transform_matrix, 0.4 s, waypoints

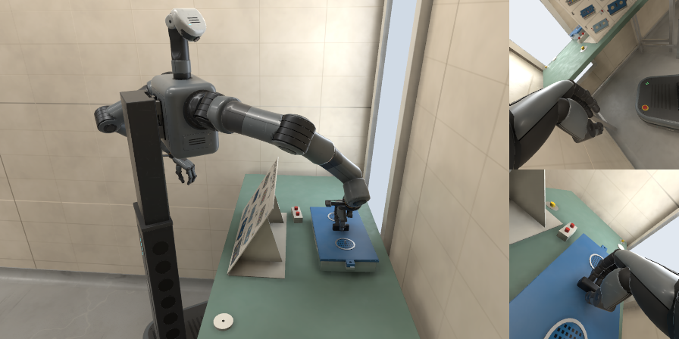R 504 -353 83, 2 2 -100, 45 89 3, 18, tips 16 30 123, 25 65 125, 6 64 125, -13 42 57. L 113 377 30, 0 0 -100, -71 71 0, 19, tips 17 -29 123, 25 -65 124, 6 -64 124, -13 -40 67. Base. Camera -255 -1248 810, 38 83 -40, 91 -42 -1
right matrix: -0.891 0.453 0.023 0.504 0.454 0.891 0.024 -0.353 -0.009 0.031 -0.999 0.083; gripper: 0.018; thumb: 0.016 0.030 0.123; index: 0.025 0.065 0.125; middle: 0.006 0.064 0.125; ring: -0.013 0.042 0.057
left matrix: -0.708 -0.706 0.004 0.113 -0.706 0.708 0.003 0.377 -0.005 -0.001 -1.000 0.030; gripper: 0.019; thumb: 0.017 -0.029 0.123; index: 0.025 -0.065 0.124; middle: 0.006 -0.064 0.124; ring: -0.013 -0.040 0.067
base: 0.000 0.000 0.000

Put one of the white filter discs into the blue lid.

right matrix: -0.891 0.453 0.024 0.505 0.453 0.891 0.024 -0.353 -0.010 0.032 -0.999 0.123; gripper: 0.036; thumb: 0.017 0.020 0.123; index: 0.026 0.072 0.125; middle: 0.006 0.073 0.124; ring: -0.013 0.040 0.066
left ring: -0.013 -0.040 0.066
